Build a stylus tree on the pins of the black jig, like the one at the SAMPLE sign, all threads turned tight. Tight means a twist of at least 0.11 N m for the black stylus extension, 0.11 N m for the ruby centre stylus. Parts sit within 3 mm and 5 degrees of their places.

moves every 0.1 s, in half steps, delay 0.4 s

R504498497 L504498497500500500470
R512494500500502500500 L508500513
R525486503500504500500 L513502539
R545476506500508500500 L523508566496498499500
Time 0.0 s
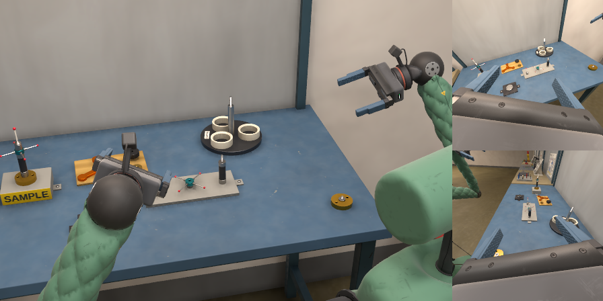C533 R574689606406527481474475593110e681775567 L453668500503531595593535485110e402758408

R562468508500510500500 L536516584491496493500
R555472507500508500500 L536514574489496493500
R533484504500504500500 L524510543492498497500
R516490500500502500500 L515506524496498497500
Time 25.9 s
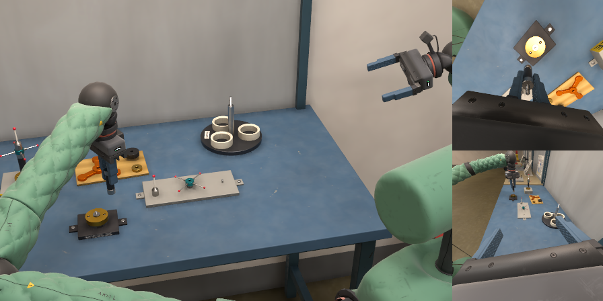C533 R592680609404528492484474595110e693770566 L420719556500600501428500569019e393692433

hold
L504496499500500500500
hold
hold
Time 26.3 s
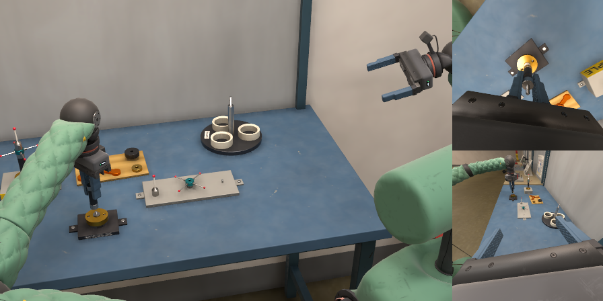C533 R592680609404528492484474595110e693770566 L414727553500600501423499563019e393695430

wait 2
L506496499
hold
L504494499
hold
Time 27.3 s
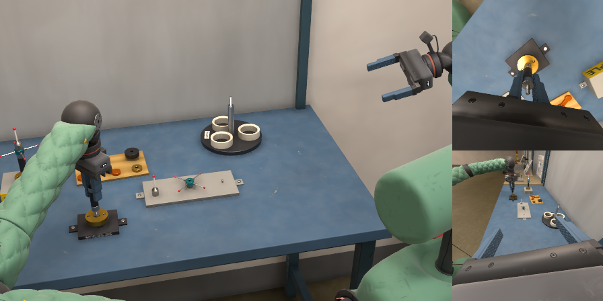C533 R592680609404528492484474595110e693770566 L414727553500600501423500563019e393695430

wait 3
L502498500
L502500500
L502504498
L504506497
L504506499e502496512
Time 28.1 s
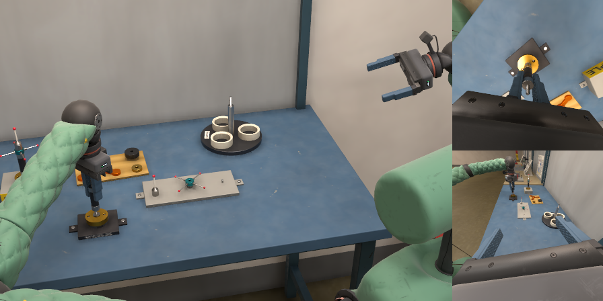C533 R592680609404528492484474595110e693770566 L415727553500600501423500563019e393695430

L502504500
L502504498
L502508498
hold
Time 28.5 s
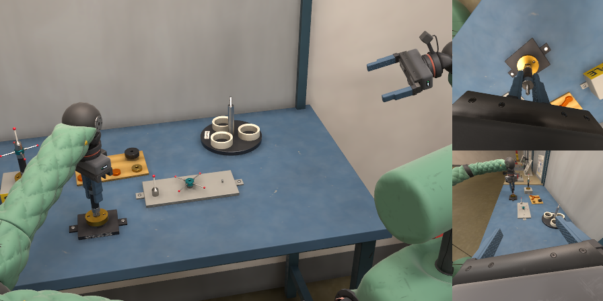C533 R592680609404528492484474595110e693770566 L415729553500600501423500563019e393695430

L502496500
hold
hold
hold
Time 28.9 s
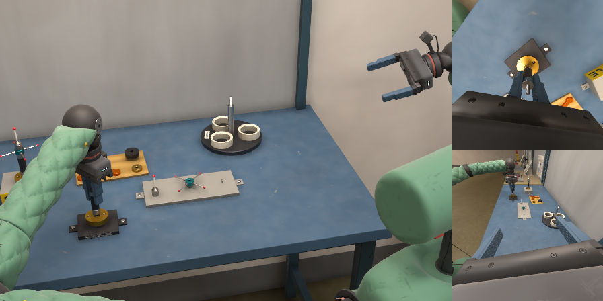C533 R592680609404528492484474595110e693770566 L414730553500600501423500563019e393695430

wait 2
L504496497500534500500
L504496497500570500500
L504496497500592500500
L502496498500602502500e502498512
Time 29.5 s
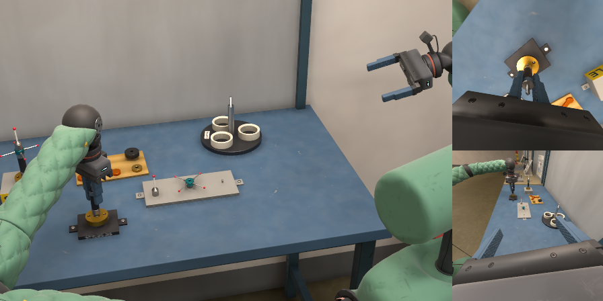C533 R592680609404528492484474595110e693770566 L414730553500600500423500563019e393695430

L502496498500606502500
L502496498500608500500
L502496498500608500500
L502496498502606500500e502500512
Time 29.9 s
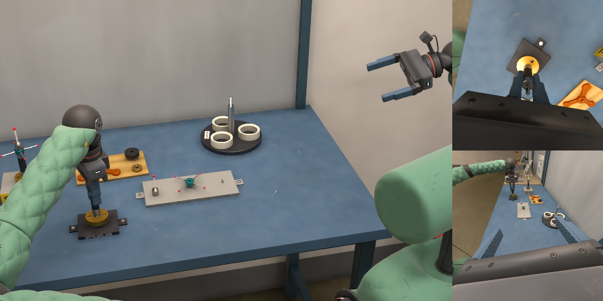C533 R592680609404528492484474595110e693770566 L415730553500600500466500594019e393695430

L502496498502608500500
L502496500500608500500
L502496500500608502500
L502496500502608500500e501498510
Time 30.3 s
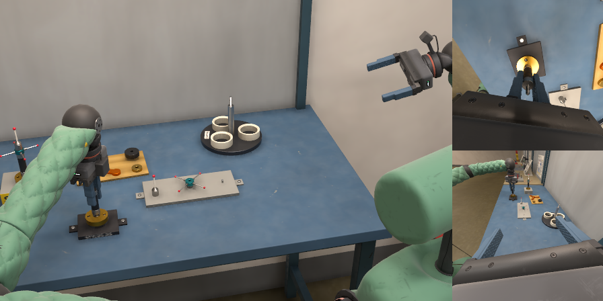C533 R592680609404528492484474595110e693770566 L414730553500600500545500589019e393696430

L502498498502608500500
L502496500500606500500
L502496500500608500500
L500498500500606500500e500504514
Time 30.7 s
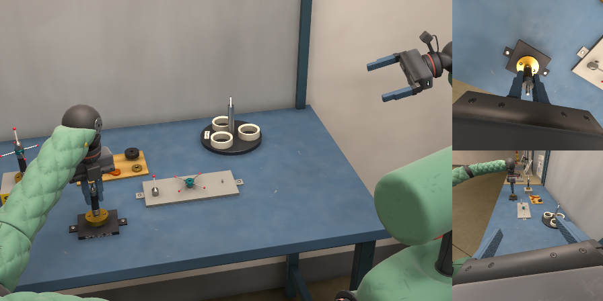C533 R592680609404528492484474595110e693770566 L414730553500600500596500528019e393696430

L500498500502606500500
L502498500502608500500
L502498500500608502500e502500514
L502496502500606502500
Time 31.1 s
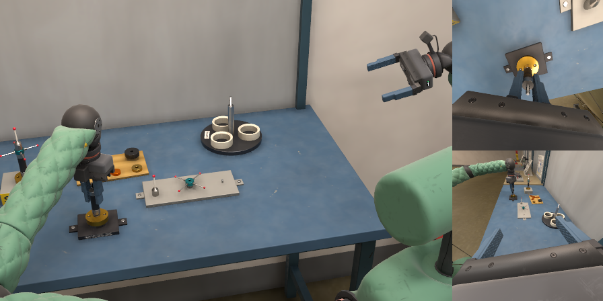C533 R592680609404528492484474595110e693770566 L414730553500600500586500450019e393697430

L502498502500608500500
L502498502500608500500
L504498499502608500500e502498514
L504498499502608500500
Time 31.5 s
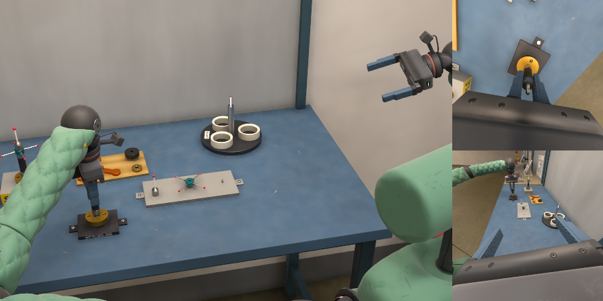C533 R592680609404528492484474595110e693770566 L414730553500600500523500403019e393697430

L504498499500608500500
L504498501500606500500
L504498499500598500500
L504498499500582500500e502496514
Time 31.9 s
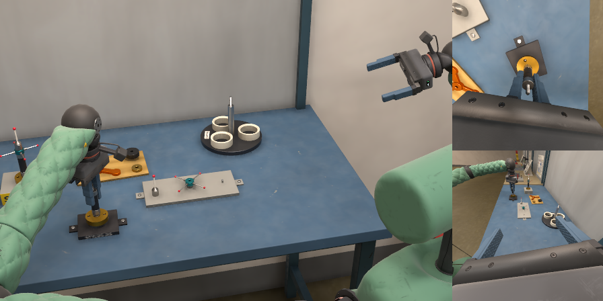C533 R592680609404528492484474595110e693770566 L414730553500600500445500417019e393698430

L504498499500548500500
hold
hold
hold
